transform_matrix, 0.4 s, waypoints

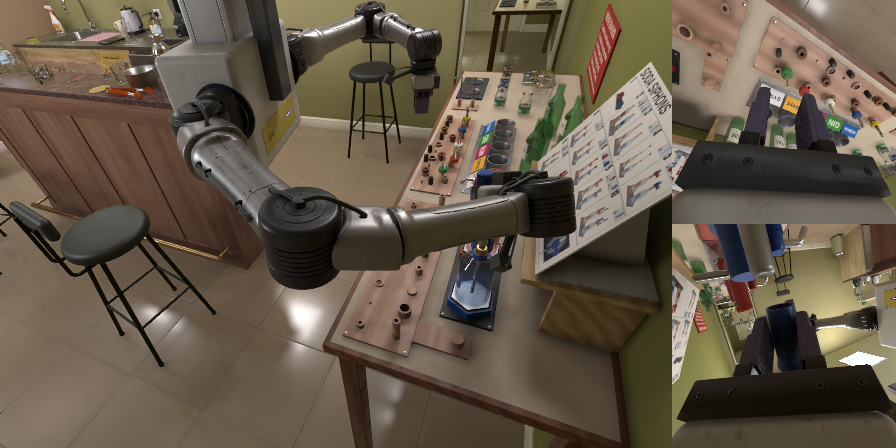R 567 -217 331, -30 79 -53, -95 -31 8, 27. L 418 298 283, 0 0 -100, -16 99 0, 29. Base. Camera 472 -793 751, -25 72 -65, 97 24 -10
right matrix: 0.096 -0.948 -0.303 0.567 -0.529 -0.306 0.792 -0.217 -0.843 0.084 -0.531 0.331; gripper: 0.027
left matrix: -0.986 -0.164 -0.002 0.418 -0.164 0.986 0.001 0.298 0.001 0.001 -1.000 0.283; gripper: 0.029
base: 0.000 0.000 0.000

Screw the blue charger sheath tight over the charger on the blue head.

right matrix: 0.117 -0.941 -0.317 0.579 -0.331 -0.338 0.881 -0.255 -0.936 0.002 -0.351 0.321; gripper: 0.023
left matrix: -0.986 -0.169 -0.007 0.418 -0.169 0.986 0.000 0.299 0.007 0.001 -1.000 0.283
